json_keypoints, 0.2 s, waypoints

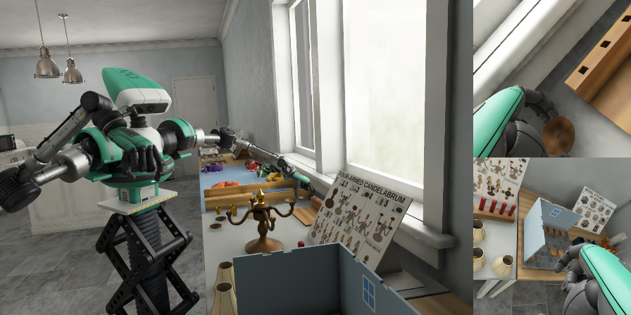R 435 -335 384, -1 0 -100, 98 18 -1, 40, tips 15 9 117, 15 85 118, 6 43 74, -10 40 66, -22 39 59. L 466 670 46, 0 0 -100, -90 -43 0, 49, tips 15 -13 124, 24 -77 125, 7 -77 125, -10 -41 57, -22 -41 52. Base. Camera 1044 -833 538, -54 83 -16, 84 54 -8
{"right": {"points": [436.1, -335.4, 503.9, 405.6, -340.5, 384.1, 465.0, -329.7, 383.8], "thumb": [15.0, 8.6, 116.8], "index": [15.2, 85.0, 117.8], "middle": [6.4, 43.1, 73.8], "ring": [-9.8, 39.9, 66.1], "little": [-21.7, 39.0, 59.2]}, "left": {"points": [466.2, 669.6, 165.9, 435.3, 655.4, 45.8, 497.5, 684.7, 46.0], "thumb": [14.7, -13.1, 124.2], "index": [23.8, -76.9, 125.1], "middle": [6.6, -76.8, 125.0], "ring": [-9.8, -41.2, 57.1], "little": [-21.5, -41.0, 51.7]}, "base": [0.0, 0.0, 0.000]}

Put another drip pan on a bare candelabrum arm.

{"right": {"points": [436.6, -335.3, 503.7, 406.0, -340.4, 383.9, 465.6, -329.6, 383.6], "thumb": [14.9, 8.5, 116.8], "index": [15.2, 84.5, 117.8], "middle": [6.4, 43.6, 73.4], "ring": [-9.8, 40.2, 65.9], "little": [-21.4, 39.0, 58.9]}, "left": {"points": [465.1, 667.7, 167.2, 440.6, 656.3, 47.2, 489.4, 679.2, 47.2], "thumb": [15.3, -28.1, 122.3], "index": [22.9, -69.0, 124.1], "middle": [6.5, -68.6, 123.2], "ring": [-10.6, -41.9, 56.5], "little": [-21.1, -40.7, 51.9]}}
